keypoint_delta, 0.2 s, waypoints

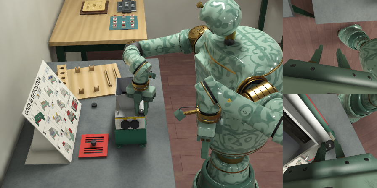R -23 959 1301, 0 100 0, 94 0 -35, 26. L 176 798 881, 1 100 0, 25 0 97, 42. Base. Camera 1125, -1 56 83, 100 2 0

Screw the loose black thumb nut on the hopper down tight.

R498499502508501497490501504 L499500501501500500501499500 B500500500
